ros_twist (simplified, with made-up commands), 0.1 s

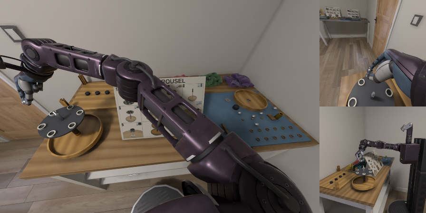R 558 254 276, -31 46 -83, 83 56 0, 7, tips 13 26 104, 13 53 105, 5 38 53, -9 36 47, -19 36 42. Base. Head -26 47. Camera 123 -35 528, 61 -30 -73, -45 -90 0

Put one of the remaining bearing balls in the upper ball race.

twist: {linear: {x: 0.000, y: 0.000, z: 0.000}, angular: {x: 0.00, y: 0.00, z: 0.00}}
gripper: {position: 0.000}
thumb: {thumb_x: 0.000, thumb_y: 0.000, thumb_z: 0.000}
index: {index_x: 0.000, index_y: 0.000, index_z: 0.000}
middle: {middle_x: 0.000, middle_y: 0.000, middle_z: 0.000}
ring: {ring_x: 0.000, ring_y: 0.000, ring_z: 0.000}
little: {little_x: 0.000, little_y: 0.000, little_z: 0.000}
cmd_vel: {linear: {x: -0.001, y: -0.009}, angular: {z: 0.22}}
head: {pan: 0.00, tilt: 0.00}
